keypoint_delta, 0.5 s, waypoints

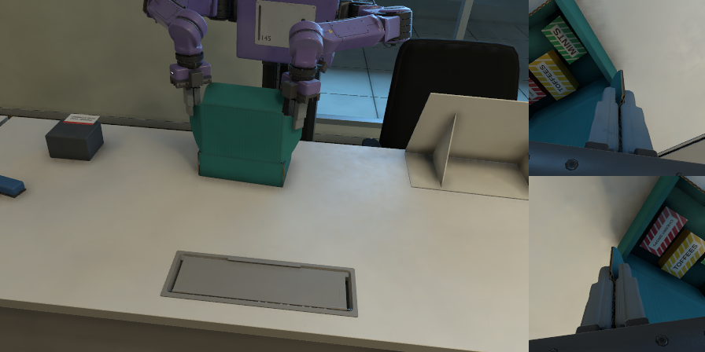R -168 556 1159, 2 100 -4, 87 1 49, 7. L 103 557 1106, -3 100 -3, 63 0 -78, 7. Base. Camera 1483, 2 55 84, 100 -4 0

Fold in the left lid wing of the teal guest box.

R504502503524502512529495495 L499501503476501523472495505 B500500500
